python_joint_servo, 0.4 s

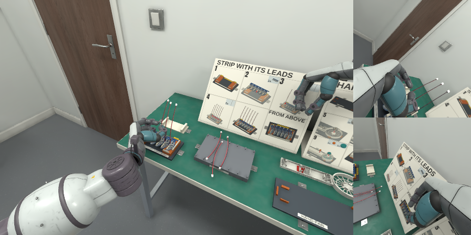R joints 92 60 -40 93 85 -84 13, 764 -381 197, -24 20 -95, 94 31 -17, 15, tips 21 40 153, 30 75 154, 6 75 154. L joints 54 45 -45 127 -20 -59 152, 735 117 101, 74 -65 -19, -65 -75 5, 2, tips 24 -41 133, 27 -74 135, 9 -54 92. Torso joints 364. Base. Camera 243 8 527, 79 8 -61, 10 -100 0
right.servo_j([1.598, 1.040, -0.696, 1.624, 1.475, -1.467, 0.228])
right.gripper.move(0.015)
right.move_thumb(0.021, 0.040, 0.153)
right.move_index(0.030, 0.075, 0.154)
right.move_middle(0.006, 0.075, 0.154)
left.servo_j([0.945, 0.785, -0.787, 2.223, -0.346, -1.038, 2.658])
left.gripper.move(0.002)
left.move_thumb(0.024, -0.041, 0.133)
left.move_index(0.027, -0.074, 0.135)
left.move_middle(0.009, -0.054, 0.092)
torso.move(0.364)
base.move(0.000, 0.000, 0.000)

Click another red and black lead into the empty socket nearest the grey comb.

right.gripper.move(0.014)
right.move_thumb(0.022, 0.040, 0.153)
right.move_index(0.030, 0.076, 0.155)
right.move_middle(0.006, 0.075, 0.155)
left.servo_j([1.133, 0.997, -0.919, 2.174, 0.038, -0.713, 2.366])
left.gripper.move(0.003)
left.move_index(0.027, -0.074, 0.136)
left.move_middle(0.009, -0.055, 0.092)
